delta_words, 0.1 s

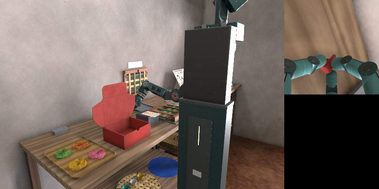R -124 435 1353, -64 68 36, 11 -38 92, 13, tips 0 -18 151, 7 4 150, -16 9 152. Base. Camera 492, -1 23 97, 100 3 0

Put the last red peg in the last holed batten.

R right 6 up 11 away 15 tipaway 6 ccw 6 tipright 4 close 13t500506497i501499500m505494496 B500500500
